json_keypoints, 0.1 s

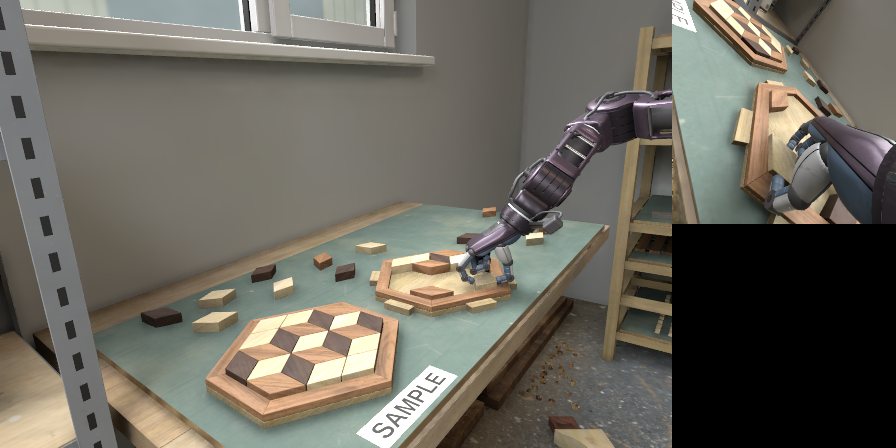R 514 36 28, 0 -1 -100, 90 44 0, 22, tips 13 16 90, 13 63 92, 5 37 52, -8 35 47, -18 35 43. Base. Camera 274 788 359, 58 -77 -26, -80 -59 -5
{"arm": {"points": [514.1, 37.2, 148.4, 495.1, 27.3, 28.5, 532.6, 45.6, 28.3], "thumb": [13.0, 15.8, 90.4], "index": [13.4, 62.7, 92.0], "middle": [5.3, 37.4, 52.4], "ring": [-8.2, 35.4, 46.9], "little": [-18.2, 35.0, 42.5]}, "base": [0.0, 0.0, 0.000]}

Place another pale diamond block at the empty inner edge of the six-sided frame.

{"arm": {"points": [513.4, 37.7, 152.4, 492.2, 26.6, 32.5, 534.3, 47.2, 32.3], "thumb": [12.0, 12.3, 90.3], "index": [13.0, 66.3, 92.0], "middle": [5.2, 37.5, 52.3], "ring": [-8.4, 34.7, 47.5], "little": [-17.9, 35.1, 42.4]}, "base": [-0.1, 0.0, 0.000]}
